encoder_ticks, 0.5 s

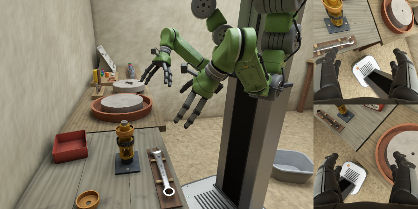R joints 31 -38 27 141 156 146 170, 328 -192 185, 46 34 -82, 50 -86 -9, 126, tips 18 -74 147, 18 74 147, -18 74 147, -18 -74 147. L joints 22 -36 45 119 151 160 172, 358 147 185, 26 -54 -80, -54 -77 34, 126, tips 18 74 147, 18 -74 147, -18 -74 147, -18 74 147. Torso joints 739. Base. Camera 670 681 425, -35 -87 -36, -93 37 -1
2406,1613,2360,3654,3826,3712,3985,126,18,-74,147,18,74,147,-18,74,147,-18,-74,147,2295,1642,2558,3400,3769,3871,4002,126,18,74,147,18,-74,147,-18,-74,147,-18,74,147,739,0,0,2048

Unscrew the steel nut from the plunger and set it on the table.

2406,1613,2360,3655,3826,3711,3985,126,18,-74,147,18,74,147,-18,74,147,-18,-74,147,2164,1698,2730,3179,3620,3881,3771,101,18,58,147,18,-56,147,-18,-56,147,-18,56,147,739,0,0,2048
